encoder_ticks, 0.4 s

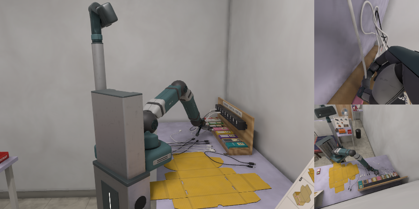R joints -11 62 80 -28 -71, 818 123 43, 75 -43 -50, 50 87 -1, 0, tips 18 39 105, 20 51 106, 7 44 68. Torso joints 590. Base. Camera -576 -738 580, 68 71 -20, 72 -70 -3
1921,2757,2954,1730,1239,0,18,39,105,20,51,106,7,44,68,590,0,0,2048

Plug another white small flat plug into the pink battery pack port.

1935,2777,2915,1747,1237,0,21,58,94,24,34,95,7,44,64,590,0,0,2049
